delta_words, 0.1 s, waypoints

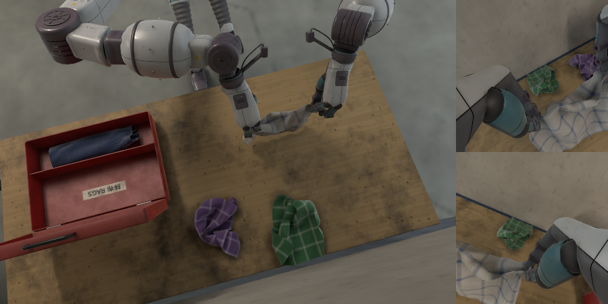R 41 957 384, 16 99 3, 17 0 -99, 0, tips 21 50 154, 28 68 155, 5 63 155. L 235 959 437, -21 98 -2, -11 0 99, 0, tips 22 -47 154, 31 -63 155, 6 -63 154. Base. Camera 2020, -3 96 29, 100 4 0

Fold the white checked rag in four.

R left 9 up 34 near 18 tipaway 0 open 1t505533485i500479490m502489494 L left 5 up 33 near 12 ccw 5t503465485i497522490m500509495 B500500500
